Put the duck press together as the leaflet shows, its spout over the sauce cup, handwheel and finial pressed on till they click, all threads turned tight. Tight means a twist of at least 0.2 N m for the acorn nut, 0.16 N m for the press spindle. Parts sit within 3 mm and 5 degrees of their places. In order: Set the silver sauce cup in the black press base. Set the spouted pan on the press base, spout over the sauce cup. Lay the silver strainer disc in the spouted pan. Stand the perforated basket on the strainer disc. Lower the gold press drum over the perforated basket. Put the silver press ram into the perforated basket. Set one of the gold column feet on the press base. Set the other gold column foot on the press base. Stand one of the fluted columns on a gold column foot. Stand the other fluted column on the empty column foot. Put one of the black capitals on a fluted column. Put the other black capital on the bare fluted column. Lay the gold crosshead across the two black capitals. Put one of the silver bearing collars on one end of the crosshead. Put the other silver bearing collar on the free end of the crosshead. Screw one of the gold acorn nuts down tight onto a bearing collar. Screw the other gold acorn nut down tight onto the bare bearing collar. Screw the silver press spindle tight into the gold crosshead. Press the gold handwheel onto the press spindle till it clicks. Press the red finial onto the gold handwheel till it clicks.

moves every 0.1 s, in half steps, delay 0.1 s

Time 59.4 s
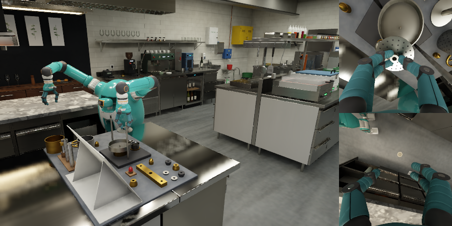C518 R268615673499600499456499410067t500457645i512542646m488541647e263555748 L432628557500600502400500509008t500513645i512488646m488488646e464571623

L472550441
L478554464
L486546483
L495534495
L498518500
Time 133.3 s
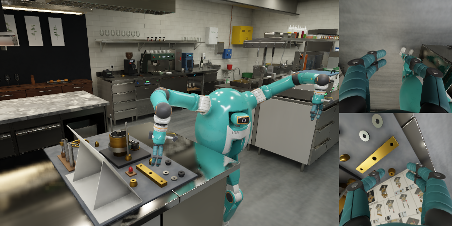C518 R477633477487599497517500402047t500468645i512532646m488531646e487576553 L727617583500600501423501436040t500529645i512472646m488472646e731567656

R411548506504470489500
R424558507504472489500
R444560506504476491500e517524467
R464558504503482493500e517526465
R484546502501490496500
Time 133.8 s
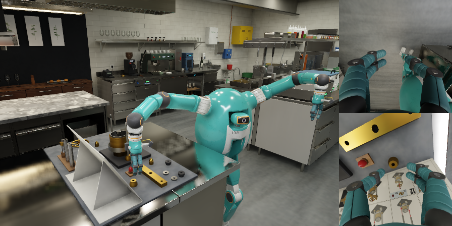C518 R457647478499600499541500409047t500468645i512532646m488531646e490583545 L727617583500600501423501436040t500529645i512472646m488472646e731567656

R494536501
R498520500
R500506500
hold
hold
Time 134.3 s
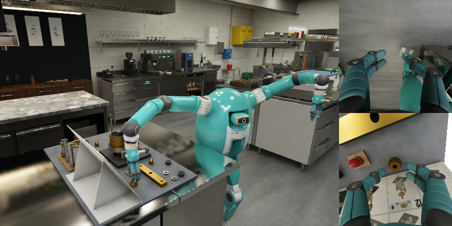C518 R456653478500600499544499410047t500468645i512532646m488531646e491585544 L727617583500600501423501436040t500529645i512472646m488472646e731567656

R500506502
R500514502
R498522502
R500526502
R500528502
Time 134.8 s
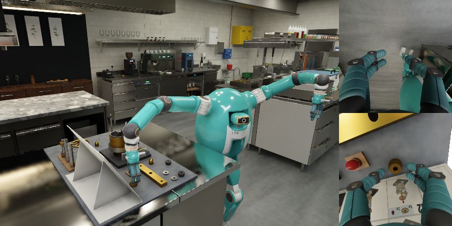C518 R456657479500600499544500410047t500468645i512532646m488531646e490586544 L727617583500600501423501436040t500529645i512472646m488472646e731567656

R500526502
R500520500
R500514500
hold
hold
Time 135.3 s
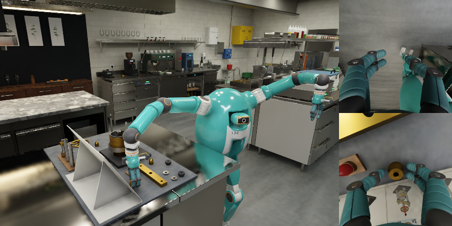C518 R456662479500600499544499410047t500468645i512532646m488531646e490588544 L727617583500600501423501436040t500529645i512472646m488472646e731567656

hold
Rt500504500i500495500m500495500
hold
Rt500504500
Rt500504500i500496500m500495500
Rt500504500i500496500m500495500
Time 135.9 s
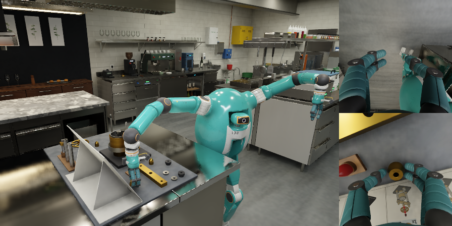C518 R456662479500600499544499410037t500472645i512527646m488526646e490588544 L727617583500600501423501436040t500529645i512472646m488472646e731567656

Rt500504500i500496500
Rt500504500i500496500m500495500
Rt500504500i500496500m500495500
Rt500503499i500498499m500498499
Rt500509497i500493498m500493498
Rt500515494i500488496m500489496
Rt500516494i500487496m500487496
Rt500516494i500487496m500487496
Rt500516495
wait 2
R503480497
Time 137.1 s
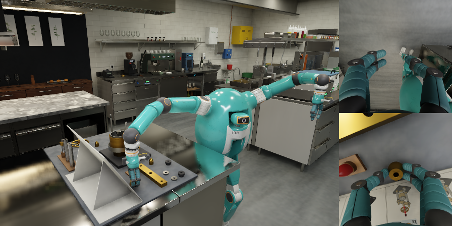C518 R456662479500600499544499410027t500477645i512523646m488521646e490588544 L727617583500600501423501436040t500529645i512472646m488472646e731567656

R509458496
R528444490498498500500
R552438484500496500500
R575440485500490500500
R586444491500486500500
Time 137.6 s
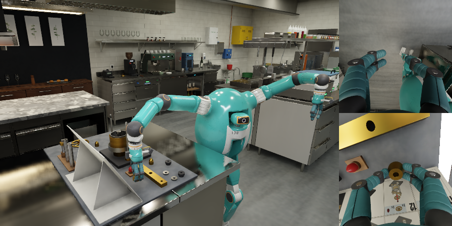C518 R466648476500600499547499412027t500477645i512523646m488521646e489581547 L727617583500600501423501436040t500529645i512472646m488472646e731567656

R592448498500484500500
R595452503500484500500
R596456509500484500500
R597460513502484500500
R596462517502484498500
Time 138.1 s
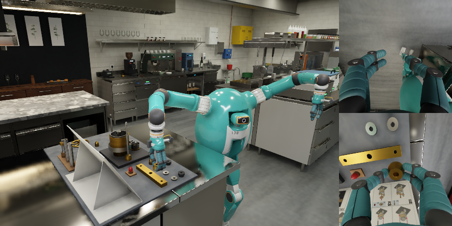C518 R489637477499600499559499419027t500477645i512523646m488521646e487576553 L727617583500600501423501436040t500529645i512472646m488472646e731567656

R597462521500482498500
R596464526500482500500
R594466528502484500500
R595468530502484498500
R595470532502484498500
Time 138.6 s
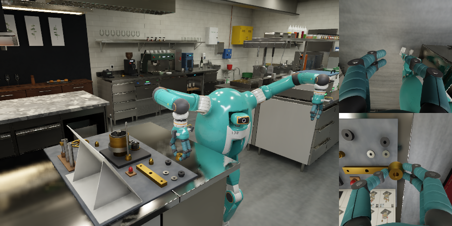C518 R515627484499600499571500429027t500477645i512523646m488521646e487574553 L727617583500600501423501436040t500529645i512472646m488472646e731567656

R596470534502484500500e516484490
R594470536500484500500e521478485
R593470539500486500500
R588474538502486500500
R576478530502486498500
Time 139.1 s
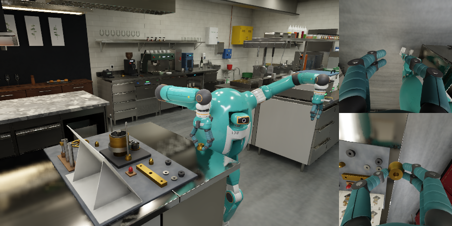C518 R541620494499600498580500440027t500477645i512523646m488521646e493569549 L727617583500600501423501436040t500529645i512472646m488472646e731567656

R563480523502488498500
R547484516
R533488509500496500500
R517494504
hold
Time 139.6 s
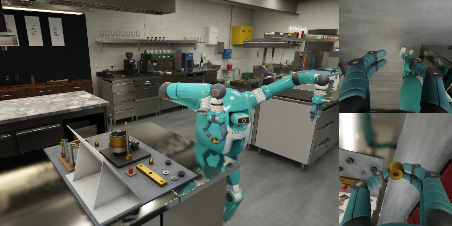C518 R555615499499600499585500447027t500477645i512523646m488521646e497567545 L727617583500600501423501436040t500529645i512472646m488472646e731567656

hold
hold
B498500500
B494500502
B489500504
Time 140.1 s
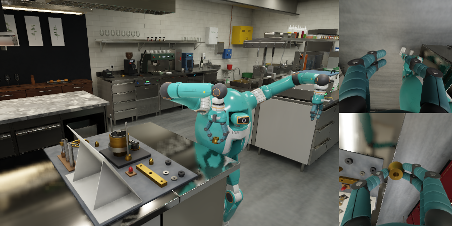C518 R555616499500600499585500447027t500477645i512523646m488521646e497567546 L726617584500600502423501436040t500529645i512472646m488472646e730567658

B482499505
B476499507
B470499509
B464499510
B458499512
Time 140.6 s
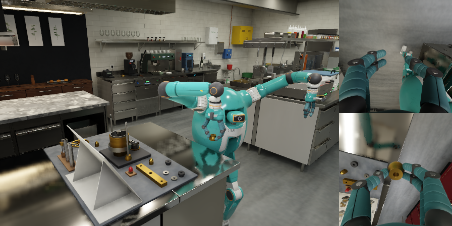C518 R552616510500600499586500449027t500477645i512523646m488521646e493567555 L721617600499600502425501434040t500529645i512472646m488472646e723567674

B454499514
B450498515
B445498516
B441498517
B437497518
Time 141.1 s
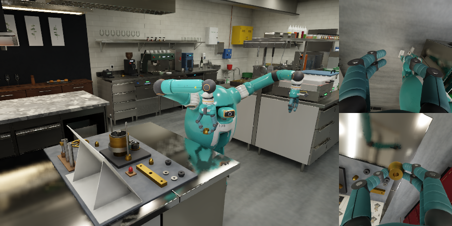C518 R545616536500600499589500455027t500477645i512523646m488521646e485567574 L708617636499600501430501429040t500529645i512472646m488472646e708567706

B434497519
B432497520
B430497521
B429497521
B427497522
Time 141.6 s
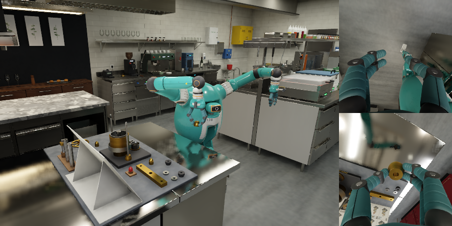C518 R536616562500600499592500461027t500477645i512523646m488521646e472567599 L692617674499600501435501424040t500529645i512472646m488472646e684567747

B427497522
B426497522
B427497521
B428497521
B430497520
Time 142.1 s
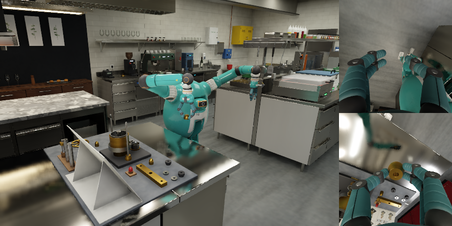C518 R523615593500600499595500469027t500477645i512523646m488521646e456567624 L669617717499600501441500419040t500529645i512472646m488472646e655567789

B432498520
B435498519
B438498519
B441497517
R502500498 B445498516
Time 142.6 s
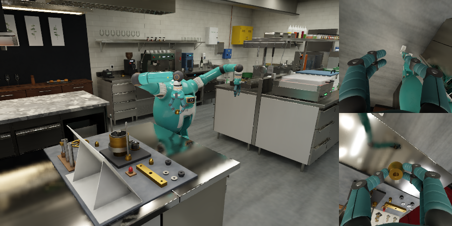C518 R508615620500600499597500476027t500477645i512523646m488521646e440567644 L644617756499600501448500415040t500529645i512472646m488472646e627567824

B449498515
B454498514
B459499512
B465499510
B470499509
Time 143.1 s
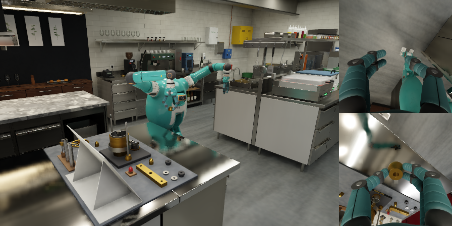C518 R499615635500600499598500481027t500477645i512523646m488521646e429567658 L629617777499600501451501413040t500529645i512472646m488472646e607567846

B476499507
B482500505
B488500503
B494500502
B495497502
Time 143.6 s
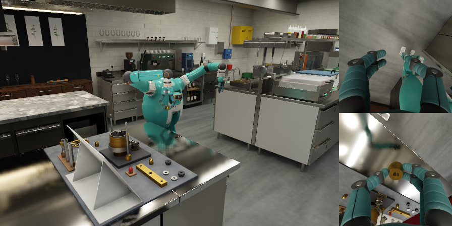C518 R495615642500600499598500482027t500477645i512523646m488521646e424567663 L622617785499600501453501412040t500529645i512472646m488472646e599567854

B487491504
B475484508
B464477512
B455471514
B450468515
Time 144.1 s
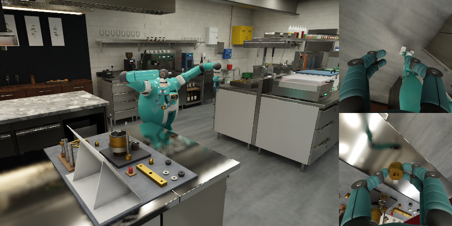C518 R482615645500600499599500486027t500477645i512523646m488521646e411567664 L605617792499600501456500410040t500529645i512472646m488472646e579567861

B449467516
B451468516
B455471514
B462476512
B472482509
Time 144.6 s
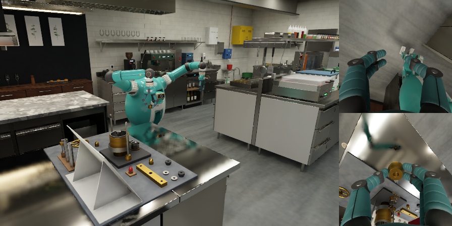C518 R459615650501600499600499491027t500477645i512523646m488521646e388567665 L573616804499600501461501408040t500529645i512472646m488472646e544567871

B484490505
hold
hold
hold
hold
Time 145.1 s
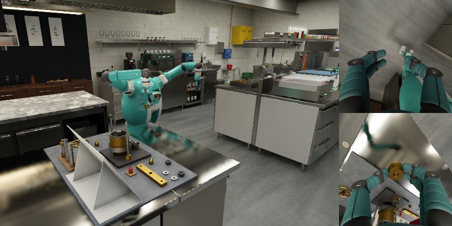C518 R457616650500600499600500492027t500477645i512523646m488521646e384567665 L570617805499600501462501408040t500529645i512472646m488472646e539567872

hold
hold
hold
hold
hold
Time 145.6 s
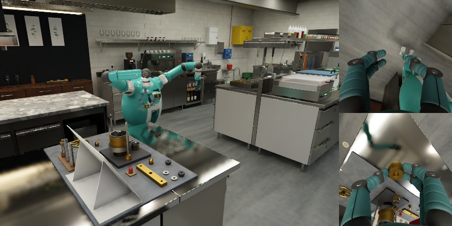C518 R457616650500600499600500492027t500477645i512523646m488521646e384567665 L569617805499600501462501408040t500529645i512472646m488472646e539567872

hold
hold
B500496500
B500490500
B500484500
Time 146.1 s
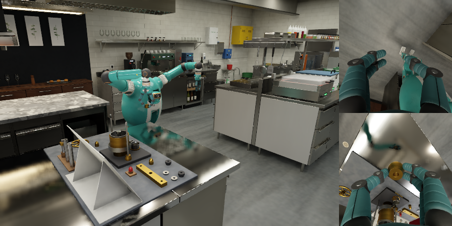C518 R456615649500600499600500492027t500477645i512523646m488521646e383567664 L569617805499600501462500408040t500529645i512472646m488472646e538567871

B499479499
B499475499
B499471499
B499468499
B499466499
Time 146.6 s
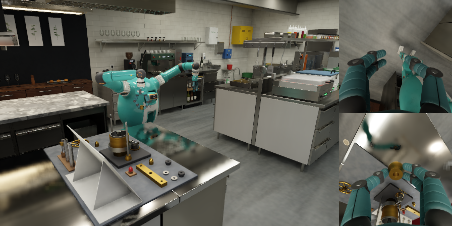C518 R446615638500600499600500492027t500477645i512523646m488521646e373567653 L559617793499600501462500408040t500529645i512472646m488472646e529567860

B499465500
B499464500
B499464499
B499466499
B499468499
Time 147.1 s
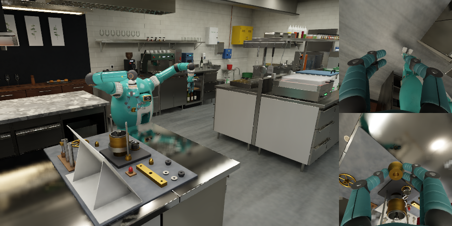C518 R433616623500600499600500492027t500477645i512523646m488521646e361567638 L547617778499600501461501408040t500529645i512472646m488472646e517567845

B499471499
B499475499
B499480500
B499484500
B500490500
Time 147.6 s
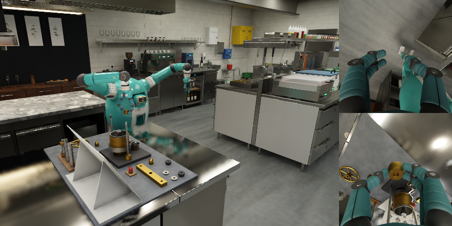C518 R424616613500600499600500491027t500477645i512523646m488521646e352567629 L538617768499600501461501408040t500529645i512472646m488472646e509567835

B500495500
hold
hold
B500498499
B500497499
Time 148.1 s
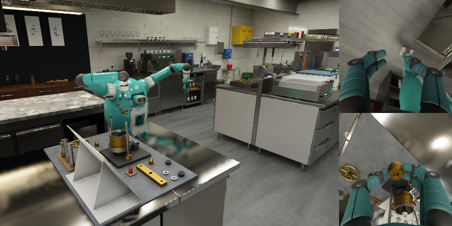C518 R423615613500600499600500491027t500477645i512523646m488521646e351567628 L538617767499600501461500408040t500529645i512472646m488472646e508567834

B500496500
B500495500
B500494500
B500493500
B500492500
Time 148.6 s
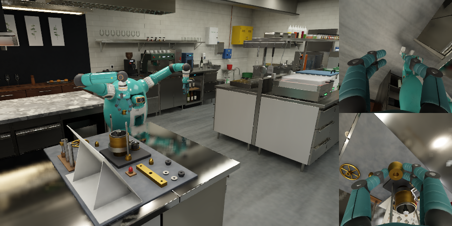C518 R421615610500600499600500491027t500477645i512523646m488521646e349567625 L536617764499600501461501408040t500529645i512472646m488472646e506567831

B499492500
B499492500
B500491500
B500491500
B500490500
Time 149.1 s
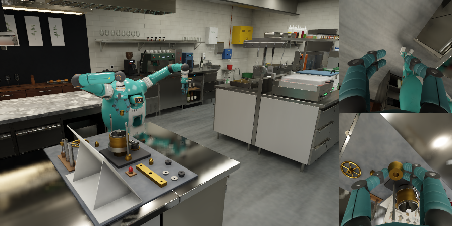C518 R418615607500600499600500491027t500477645i512523646m488521646e346567622 L533617761499600501461501408040t500529645i512472646m488472646e503567828

B500490499
B500489499
B499489500
B499489500
B500490500
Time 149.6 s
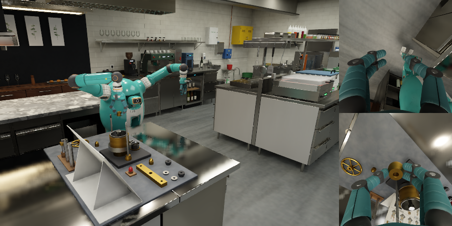C518 R414616602500600499600500491027t500477645i512523646m488521646e342567618 L529617756499600501461501408040t500529645i512472646m488472646e499567823

B500490500
B500489500
B500489499
B499490499
B499491500
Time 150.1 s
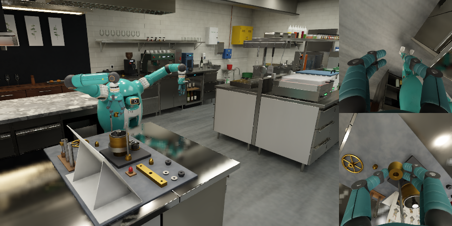C518 R410616598500600499600500491027t500477645i512523646m488521646e338567613 L525617751499600501461501408040t500529645i512472646m488472646e496567819

B500491500
B500491500
B500492500
B500493500
B500494500
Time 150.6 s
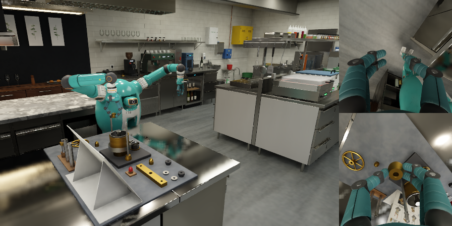C518 R407616594500600499600500491027t500477645i512523646m488521646e335567610 L522617748499600501461501408040t500529645i512472646m488472646e493567815

B499494500
B500495500
B500496500
B500497500
B500498500
